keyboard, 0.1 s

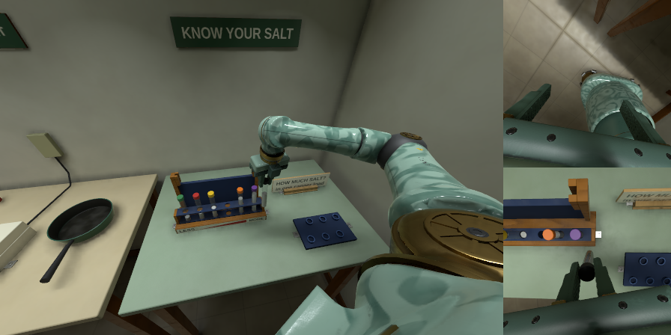R 46 387 433, -8 98 18, 92 0 40, 22. L -325 657 -57, 0 100 0, 79 0 61, 110. Base. Head -38 37. Camera 1418, 0 60 80, 100 0 0

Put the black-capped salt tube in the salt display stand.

R> a24 s3 x4
